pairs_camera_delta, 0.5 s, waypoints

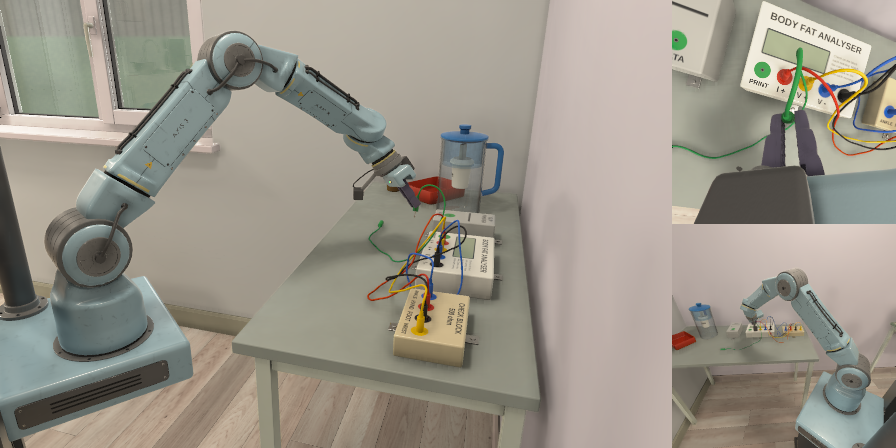R 173 -51 1121, 57 80 16, 15 9 -98, 11. Base. Camera 1268, 0 -94 -35

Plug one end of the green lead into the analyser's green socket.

position x=+50 y=+12 z=+39 rotation rx=+11.5 ry=+15.2 rz=-4.1 grip=-11 | base forward=+0 left=+0 turn_left=+0.0
